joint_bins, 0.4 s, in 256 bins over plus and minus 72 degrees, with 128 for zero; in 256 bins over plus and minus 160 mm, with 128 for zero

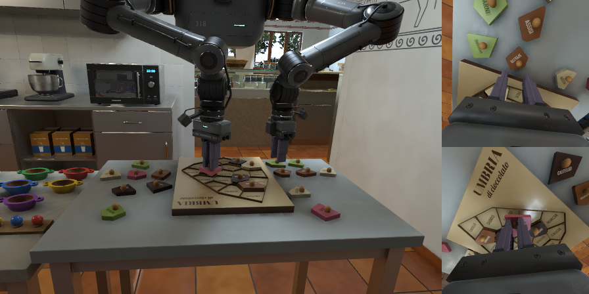R joints 74 17 -106 94 -71 -17 30, 397 -50 86, -1 0 -100, -68 -74 1, 14. L joints 73 39 -117 120 -62 -29 88, 290 176 68, 0 0 -100, 98 20 0, 33. Torso joints 667. Base. Camera 1106 -99 349, -95 10 -29, 10 99 3

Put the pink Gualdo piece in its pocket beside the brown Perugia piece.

125 122 128 114 131 129 127 27 126 133 126 125 134 127 117 89 128 128 128 128
